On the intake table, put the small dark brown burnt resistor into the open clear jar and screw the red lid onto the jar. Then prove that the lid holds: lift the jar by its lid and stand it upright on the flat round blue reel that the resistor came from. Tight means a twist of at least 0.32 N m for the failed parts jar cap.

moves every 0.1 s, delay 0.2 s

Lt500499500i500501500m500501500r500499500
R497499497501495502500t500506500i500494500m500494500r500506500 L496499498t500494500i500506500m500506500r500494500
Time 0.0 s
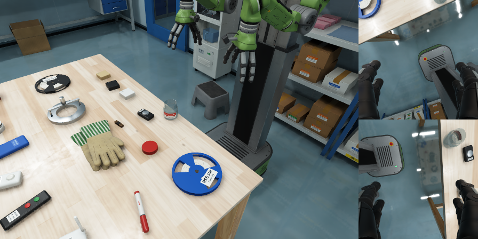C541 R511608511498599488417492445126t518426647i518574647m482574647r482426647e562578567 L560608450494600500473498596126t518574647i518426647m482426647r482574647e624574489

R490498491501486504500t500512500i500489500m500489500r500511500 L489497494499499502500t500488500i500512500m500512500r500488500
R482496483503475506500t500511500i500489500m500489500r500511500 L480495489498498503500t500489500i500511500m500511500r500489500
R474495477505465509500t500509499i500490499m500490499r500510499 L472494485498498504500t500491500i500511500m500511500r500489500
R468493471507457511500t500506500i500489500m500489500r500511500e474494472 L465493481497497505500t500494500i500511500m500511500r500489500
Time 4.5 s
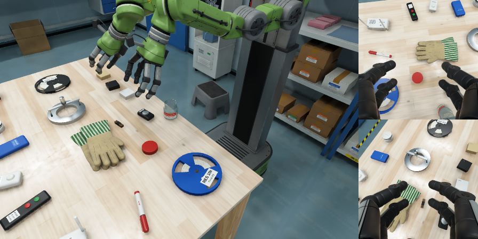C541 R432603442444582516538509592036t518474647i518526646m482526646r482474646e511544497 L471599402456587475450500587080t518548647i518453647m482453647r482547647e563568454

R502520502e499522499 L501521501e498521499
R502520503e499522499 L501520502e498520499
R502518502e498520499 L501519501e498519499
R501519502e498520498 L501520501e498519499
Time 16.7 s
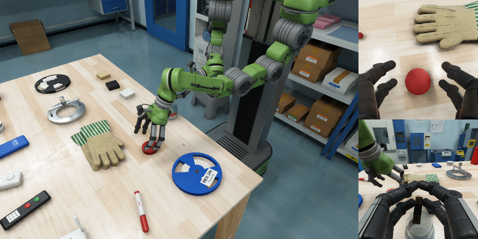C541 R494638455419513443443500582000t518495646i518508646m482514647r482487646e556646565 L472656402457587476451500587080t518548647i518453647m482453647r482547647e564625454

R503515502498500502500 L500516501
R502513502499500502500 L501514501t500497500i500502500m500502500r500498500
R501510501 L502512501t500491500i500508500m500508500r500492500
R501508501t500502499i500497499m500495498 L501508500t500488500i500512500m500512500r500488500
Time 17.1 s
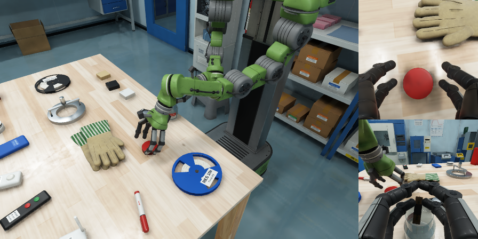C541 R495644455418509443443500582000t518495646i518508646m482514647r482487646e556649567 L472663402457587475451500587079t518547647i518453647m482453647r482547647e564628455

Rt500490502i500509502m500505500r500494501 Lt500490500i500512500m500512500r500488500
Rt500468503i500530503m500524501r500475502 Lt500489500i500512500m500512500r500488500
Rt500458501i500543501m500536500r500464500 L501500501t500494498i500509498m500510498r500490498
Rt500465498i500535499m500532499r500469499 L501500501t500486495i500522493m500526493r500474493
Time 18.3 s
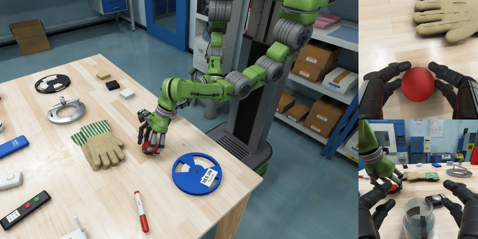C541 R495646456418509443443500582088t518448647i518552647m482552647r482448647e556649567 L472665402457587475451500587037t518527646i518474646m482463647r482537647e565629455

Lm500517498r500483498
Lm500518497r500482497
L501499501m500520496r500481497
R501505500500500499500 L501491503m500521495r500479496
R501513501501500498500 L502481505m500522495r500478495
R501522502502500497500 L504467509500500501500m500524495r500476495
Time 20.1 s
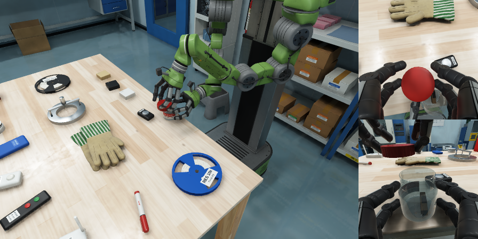C541 R495663456419517444443501582057t519463647i518536647m482539646r482461647e557652567 L487641444456586475451500587041t518529646i518471646m482464647r482536647e577632476

Ri500455481 L507507518m500539486r500461486
Rt499530490 L504505510m500540486r500460486
Lm500540485r500459485
Lm500541485r500458485
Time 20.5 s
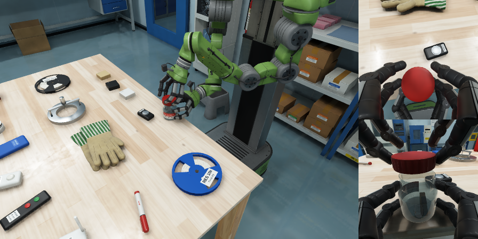C541 R495663456419517444443500582054t519465646i518534646m482538646r482462646e556652567 L491644453456586475451500587041t518529646i518471646m482464647r482536647e581634479

Lm500542484r500458484
Lm500543484r500457484
hold
L501500500
L501502500
L501504500
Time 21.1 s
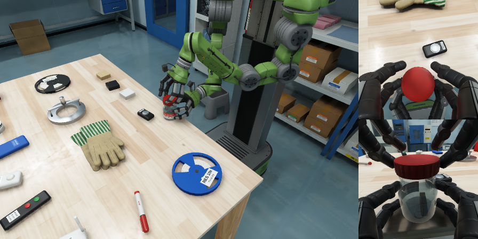C541 R495663456419517444443500582054t519465646i518534646m482538646r482462646e557652567 L491645454456586475451500587041t518529646i518471646m482464647r482536647e581634479

L501505500
L501504500
L501504500
L501504500
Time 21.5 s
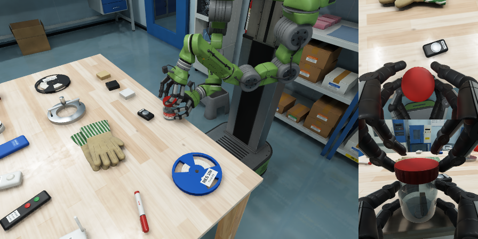C541 R495663456419517444443500582054t519465646i518534646m482538646r482462646e557652567 L491647454456587475451500587041t518529646i518471646m482464647r482536647e581635479

L501504500
L500504501
L500504501
L501504500
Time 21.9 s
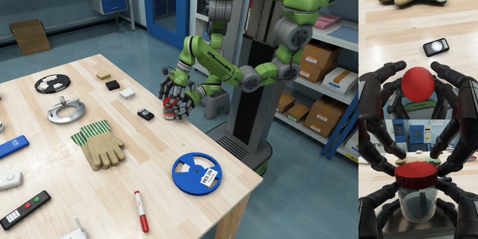C541 R495663456419517444443500582054t519465646i518534646m482538646r482462646e557652567 L491648454456586475451500587041t518529646i518471646m482464647r482536647e582636479

L501505500
L501506500
R501499500 L501499500
hold
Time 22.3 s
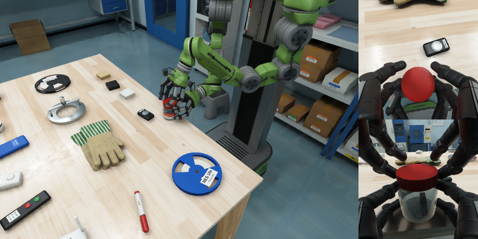C541 R495663456419517444443500582054t519464646i518534646m482538646r482462646e556652567 L491649454456586475451500587041t518529646i518471646m482464647r482536647e582637479

R500500500
hold
hold
hold
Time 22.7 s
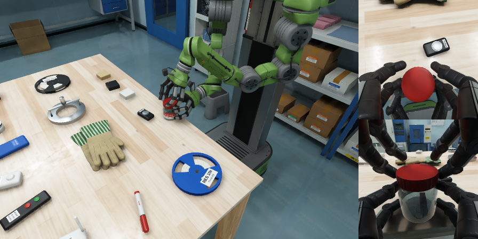C541 R495663456419518444443500582054t519465646i518534646m482538646r482462646e556652567 L491649454456587475451500587041t518529646i518471646m482464647r482536647e582637479

Lt500506500i500494500m500538486r500461486
L501499500t500512500i500488500m500533489r500467489
Lt500516500i500484500m500527491r500473491
Lt500516500i500484500m500521494r500478494
Lt500510500m500519495r500480495
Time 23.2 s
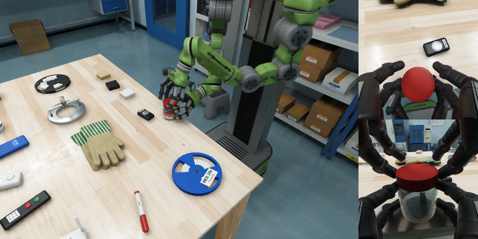C541 R495663456419517444443500582054t519465646i518534646m482538646r482462646e556652567 L491649454456587475451500587058t518537647i518464647m482464647r482536647e582637479

L501499501502500499500m500516496r500483496
L502499501507495493500m500514497r500485497
L502500501514489485500m500512498r500487497
L503501503520482477500m500509498r500490498
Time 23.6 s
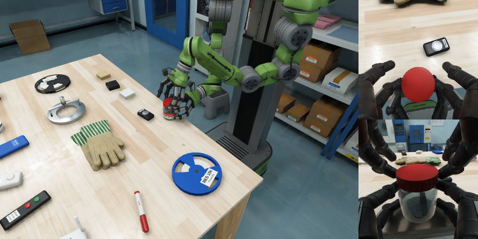C541 R495663456419517444443500582054t519465646i518534646m482538646r482462646e556652567 L491649454458588477450499587083t518550647i518451647m482463646r482537646e580635479

L505502504523476472500m500507499r500492498
Re500501499 L505500504520464479500m500505499r500495499e470451486
L504498503512452489500m500502500r500498500
L503498502505445496500m500498500r500503500
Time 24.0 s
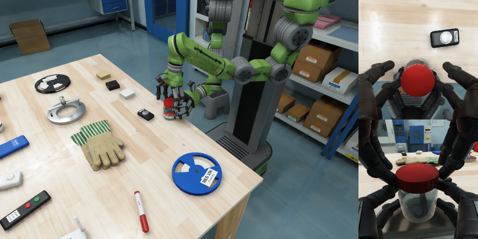C541 R495663456419517444443500582054t519465646i518534646m482538646r482462646e556652567 L493651455493600495427498568083t518550647i518451646m482464646r482535646e566616473

R502500501 L502499501502444499500m500492501r500506501
L501500500500444500500m500487501r500512501
L501501500499443500500m500488500r500512500
L501500500500443500500m500492500r500509500
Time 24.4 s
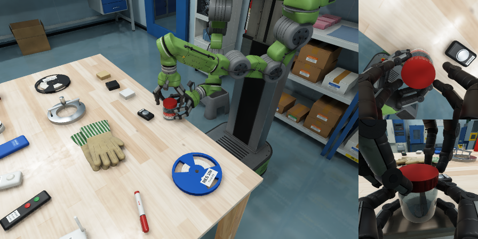C541 R495663456419517444443500582054t519465646i518534646m482538646r482462646e556652567 L494650455500600501400500497083t518550647i518451646m482460646r482538646e564616472

L501499501500443500500r500505500
L501500500500444500500r500503500
L501500500500444500500
L501500500500443500500
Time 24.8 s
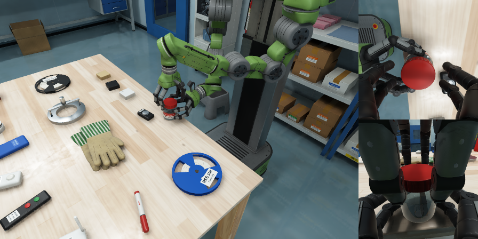C541 R495663456419517444443500582054t519465646i518534646m482538646r482462646e556652567 L494650455500600500433500426083t518550647i518451646m482451647r482549647e564616472

L501500500500443500500
L501500501500443500500
L501500501500443500500
L501500500500443500500
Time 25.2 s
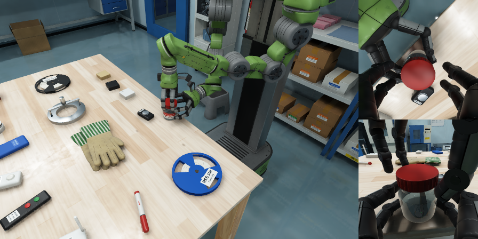C541 R495663456419517444443500582054t519465646i518534646m482538646r482462646e556652567 L494651455500600500508500400083t518550647i518451646m482450647r482550647e564616472

L500499500500444500500
L500499500500444500500
L501500500500443500500
L501500500500443500500
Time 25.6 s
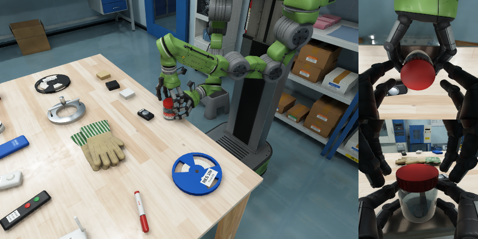C541 R495663456419517444443500582054t519465646i518534646m482538646r482462646e556652567 L494651455501600500577499437083t518550647i518451646m482450647r482550647e563616472

L501500500500443500500t500498500i500502500m500501500r500498500
L501499500500443500500t500494500i500505500m500505500r500495500
L501499500500443500500i500505500r500495500
L501499500499446501500t500497500i500505500m500505500r500495500
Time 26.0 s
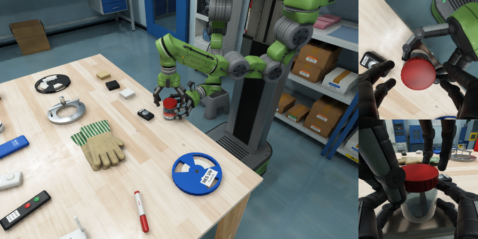C541 R495663456419517444443500582054t519465646i518534646m482538646r482462646e556652567 L494651455501600500599499513082t518549647i518451646m482451647r482549647e563615472

L501500501499449500500t500499500
L501500501500457500500t500499500m500502500
L501499500500465501500i500505500m500505500r500495500
L501500500500479501500t500488499i500519498m500519498r500481498
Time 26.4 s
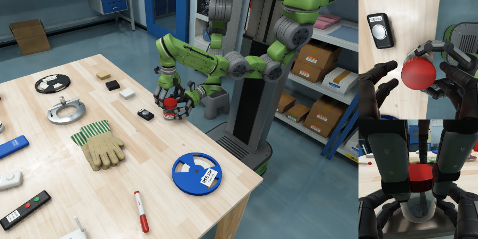C541 R495663456419517444443500582054t519465646i518534646m482538646r482462646e556652567 L494651455501600500564499577072t518544647i518457646m482456647r482544647e563616472

L501501500500491500500t500496500i500503500m500503500r500497500
Lt500494500i500503500m500503500r500497500
Lt500492501i500499501r500501501
Lt500488500i500500501m500501500
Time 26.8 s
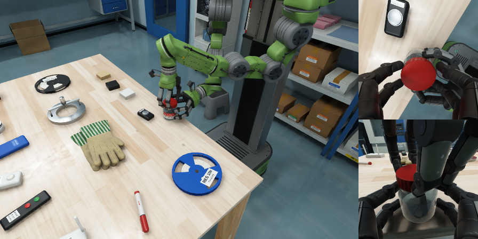C541 R495663456419517444443500582054t519465646i518534646m482538646r482462646e556652567 L494651455501600500542499591056t518537646i518466646m482465646r482535646e563616472

Lt500490498i500517497m500517497r500483497
Lt500480493i500534489m500534489r500466489
Lt500470487i500545479m500546479r500456480e503495501
L501500500500501500500i500542481m500543481
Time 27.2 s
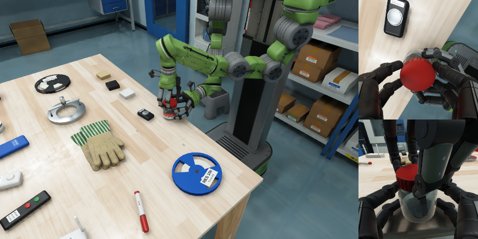C541 R495663456419517444443500582054t519465646i518534646m482538646r482462646e557652567 L494651455501600500542499591048t519532647i518468646m482467646r482532646e563616472

L501499500500511500500r500458481
L501499500500525500500t499472489
L501499500500540501500
L501499500501551501500
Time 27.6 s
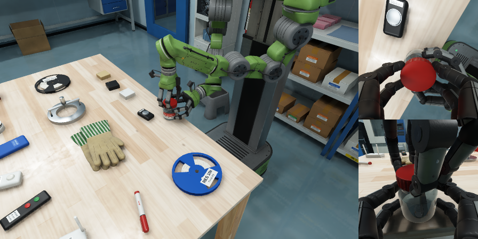C541 R495663456419517444443500582054t519465646i518534646m482538646r482462646e556652567 L494652455501600500556499583045t520530646i518470646m482469646r482531646e564615472

L501499500501557500500
Rt499529491i501455481m501453481r501547482 L501499500501558500500
L501499501501558500500
Ri501455481m501453481r501547482 L501499501501558500500
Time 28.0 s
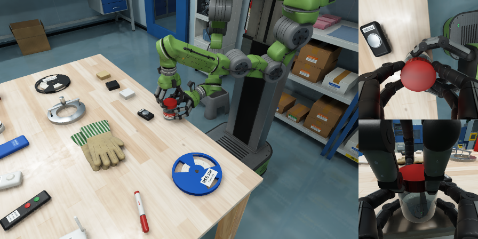C541 R495663456419517444443500582054t519465646i518534646m482538646r482462646e556652567 L494652455501600500595499530045t520530646i518470646m482469646r482531646e565612472

Ri501455481m501453481r501547482 L501499501501559500500e500495500
Ri501455480m501453481r501547482 L501499500501558501500
Ri501455480m501453481r501547482 L501499500501558500500e500499499
Ri501455480m501453481r501547482 L501499500501558500500e500499499
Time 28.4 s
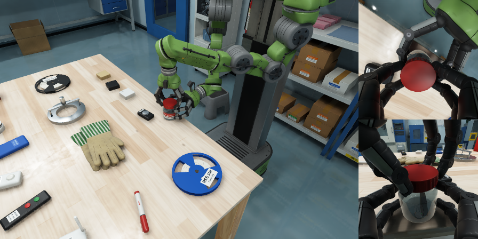C541 R495663456419518444443500582054t519465646i518534646m482538646r482462646e556652567 L494652455501600500587500450045t520530646i518470646m482469646r482531645e566609473

Ri501455481m501453481r501547482 L501499501501558500500e499500499
Ri501455481m501453482r501547482 L501499501501559500500e500500499
Ri501455481m501453482r501547482 L501499501501559500500e500499499
Ri501455480m501453481r501547482 L501499501501558500500e499499499
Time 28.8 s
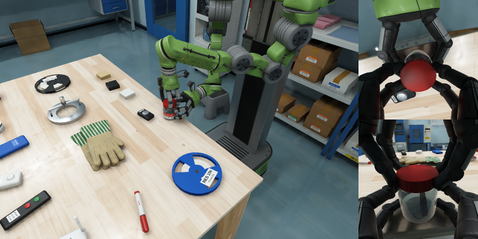C541 R495663456419518444443500582054t519465646i518534646m482538646r482462646e556652567 L494652455501600500522500403045t520530646i518469646m482469646r482531645e566609473

Ri501455480m501453481r501547482 L501499500501558500500e499499499
Ri501455480m501453481r501547482 L501499500501558500500e499499499
Ri501455480m501453481r501547482 L501499500501556499500e499499499
Ri501455480m501453481r501547482e500498500 L501499500500553499500e498501500
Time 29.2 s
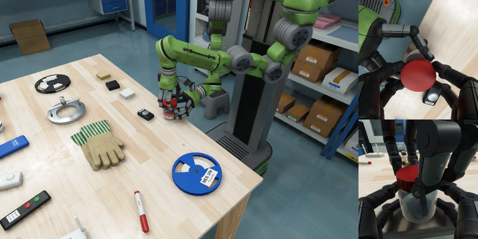C541 R495663456419518444443500582054t519465646i518534646m482538646r482462646e556652567 L494652455500600500443500418045t520530646i518469646m482469646r482531645e566609473

Ri501455481m501453482r501547482 L501499501500548500500
Ri501455481m501453482r501547482 L502499501501544500500e500497500
Ri501455480m501453481r501547482 L502499500501538499500i501542481m501542481r501459482e498498499
Ri501455480m501453481r501547482 L501499500500533499500
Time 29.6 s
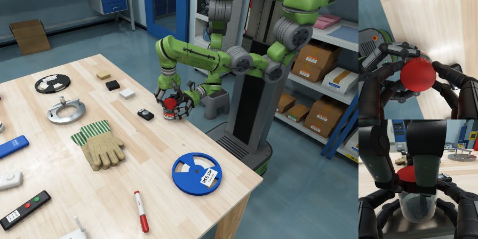C541 R495663456419518444443501582054t519465646i518534646m482538646r482462646e556652567 L494652455500600500403500476045t520530646i518469646m482469646r482531645e566610473

Ri501455480m501453481r501547482 L501499500500527499500e499498500
Ri501455481m501453482r501547482 L501499500500523499500i501542481m501542481r501459482
Ri501456481m501453482r501547482 L501499500500519499500i501542481m501542481r501459482
Ri501456481m501453482r501547482 L501499500500516500500i501542481m501542481r501459482
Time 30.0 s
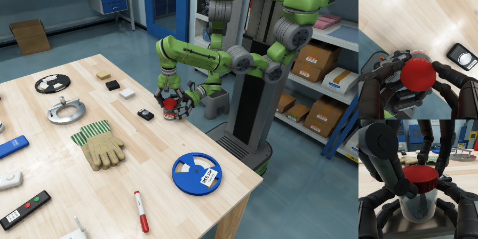C541 R495663456419518444444501583054t519464646i518534646m482538646r482462646e556652567 L494652455500600500402500520045t520530646i518469646m482469646r482531645e566609473

Ri501456481m501453482r501547482 L502499500500511500500i501542481m501542481r501459482
Ri501456481m501453482r501547482 Li501542481m501542481r501459482
Rt500530491i501456481m501453482r501547482 L501499500i502542481m502542481r502458482
Ri501456481m501453482r501547482 Li502542481m502542481r502458482
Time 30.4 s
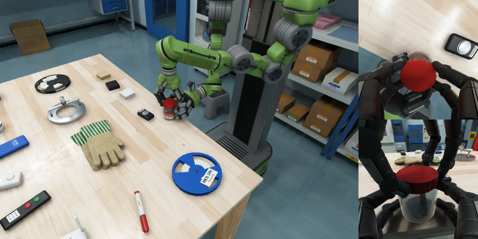C541 R495663456418518445444501583054t519464646i518534646m482538646r482462646e556652567 L494652455500600501407500538045t520530646i518469646m482469646r482531645e567609473

Ri501456481m501454482r501547482 Li502542481m502542481r502459482
Ri501456482m501454482r501547483e500499502 L501499500500507499500i502542481m502542481r502459482e497502500
Ri501456481m501454482r501547483 L501499500499514499500i502542481m502542481r502459482
Ri501456481m501454482r501548482 L501499500499517499500i502542481m502542481r502459482
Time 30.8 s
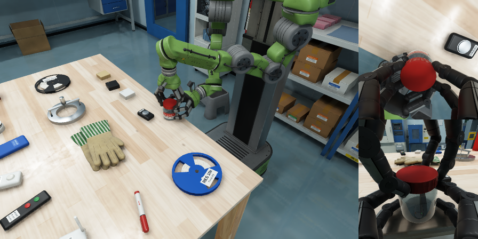C541 R495663456418518445444501583054t519464646i518534646m482537646r482461646e556652567 L494653455500600501408500540045t520530646i518469646m482469646r482531645e566609473

Ri501457481m501454482r501548481 L501499500500518500500i502542481m502542481r502459482
Ri502457482m502455483r502548482e500499502 L501499500500519500500i502542481m502542481r502459482e499502500
Ri502457482m502455482r502548481 L502499500500519500500i502542481m502542481r502459482
R501499500500500500500t499532490i502459483m502456484r502550480 L501499500500499500500t498473490i502542481m502542481r502459482
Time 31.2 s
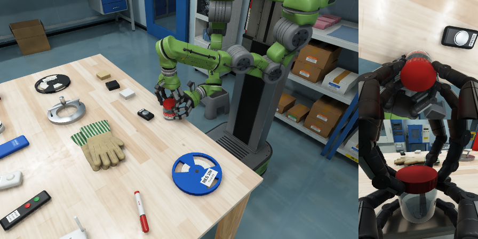C541 R494663456418518446445501583053t519463646i518532645m482536645r482460647e556652566 L494653455500600501420500560044t520530646i518469646m482469646r482531645e566609473

Ri502460484m502458485r502551479 Li502542481m502542481r502459482
Ri502460484m502458485r502550480 Li502542481m502542481r502459482
Ri502460484m502457484r502549481 Li502542481m502542481r502459482
Ri502460484m502457484r502549480 Li502542481m502542481r502459482
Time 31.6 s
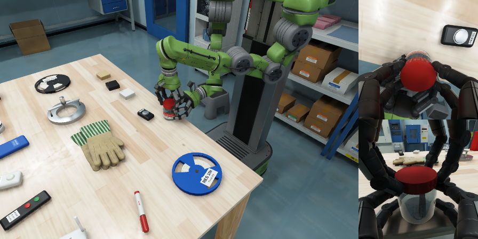C541 R494663456417518447446501584053t519463646i518532645m482536645r482460647e556652566 L494653455500600501419500558045t520530646i518469646m482469646r482531645e566610472

Rt499529491i502463486m502461486r502546483 Li502542481m502542481r502459482
Rt499513497i501482496m501481496r501522496 Li502542481m502542481r502459482
R502500501t500499500i500500501m500500501r500500501 Li503542481m503542481r503459482
Ri500501500m500501500r500499500 Li503542481m503542481r503459482
Rt500499500i500501500m500501500r500499500 Li503542481m503542481r503459482
Rt500499500i500501500m500501500r500499500 Li503542481m503542481r503459482
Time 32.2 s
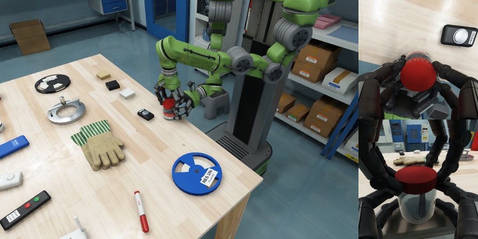C541 R495663456418518446446501584057t519461647i518533645m482537646r482458648e556652566 L494653455500600501419500558045t520530646i518469646m482469646r482530645e566610472

Rt500497500i500503500m500503500r500497500 Li503542481m503542481r503459482
R505498503t500491500i500513501m500510501r500491500 Li503542481m503542481r503459482
R511496507t499486500i500522500m500515501r500487499 Li503542481m503542481r503459482
R518493512t499485500i500520501m500516501r500485499 L502494499i503542481m503542481r503459482
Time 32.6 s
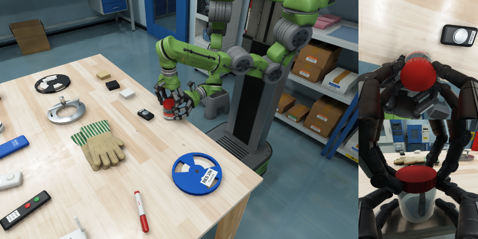C541 R495663456418518446445501584063t519458647i518537645m482540646r482455648e556652567 L494653455500600501419500559045t520530646i518469646m482469646r482530645e566610472

R523490516i500512500r500491499 L502485498i503542481m503542481r503459482
R525486521501500498500t500496500i500504500r500497500 L504475492500498500500i503542481m503542481r503459482
R525483526504500494500r500501500e496492522 L506468485500497500500i503542481m503542481r503459482e498481492
R518481527506500490500e497494519 L509470474500494500500i503542481m503542481r503459482e499483487
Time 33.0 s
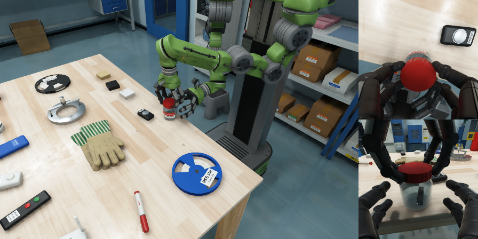C541 R502660462418518445445501583100t518442647i518558647m482557647r482441647e556649574 L494649454500600501419500559045t520530646i518469646m482469646r482530645e566606472

R509481524508500487500e500495513 L512477463500492500500i503542481m503542481r503459482e501488483
R501483519508500486500e503495505 L516487455500490500500i503542481m503542481r503459482e503495479
R498484516508500487500e505496499 L517495452500490500500i503542481m503542481r503459482
R497486514508500488500e505497495 L517499451499490500500i503542481m503542481r503459482
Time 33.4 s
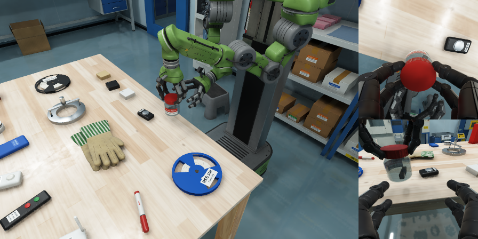C541 R508653472423535447444502583100t519442647i518558646m482558647r482442647e555647581 L498638442500600501414500551045t520530646i518469646m482469646r482530645e566601465

R497487512507500489500e505498491 L517499451499490500500i503542481m503542481r503459482
R497490511506500490500e504499491 L517499452499489500500i503542481m503542481r503459482
R498491510505500492500e503499491 L517500452500489500500i503542481m503542481r503459482
R498492508504500494500e502499492 L516499452499489500500i504542481m503542481r504459482
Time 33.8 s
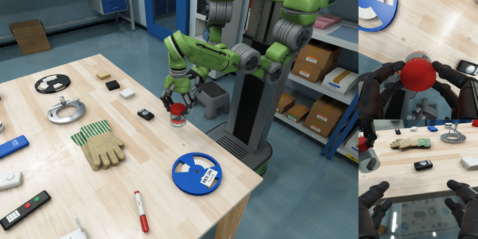C541 R507649478430552451444503583100t519442647i518558646m482558647r482442647e557646578 L504638422500600501407500538045t520530646i518469646m482469646r482530645e568601456

R499493506503500495500e501499492 L516499452499490500500i504542481m504542481r504459482
Re501500494 L517500452499490500500i504542481m504542481r504459482
R501498502501500498500 L517501453499490500500i504542481m504542481r504459482
L516505455499490500500i504542481m504542481r504459482
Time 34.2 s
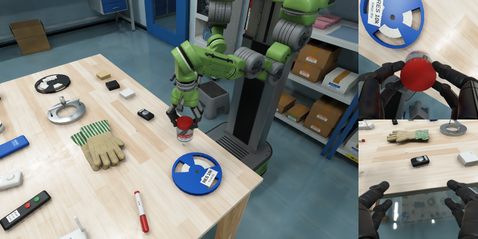C541 R506646481435561454444504583100t519442647i518558646m482558647r482442647e558646576 L511638402500600501403500523045t520530646i518469646m482469646r482530645e568600445

L514509460499491501500i504542481m504542481r504459482
L512513467499492501500i504542481m504542481r504459482
L509513473499494501500i504542481m504542481r504459482
L507512479499496500500i504542481m504542481r504459482
